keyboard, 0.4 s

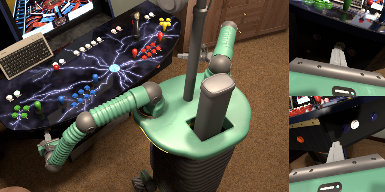R 232 1382 1640, -90 25 37, 38 0 92, 0. L -537 1363 976, -37 25 89, 92 0 39, 0. Base. Camera 2280, -1 74 68, 100 1 0

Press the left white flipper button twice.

R> d3 r14 w79 q1 L> a1 f1 w3
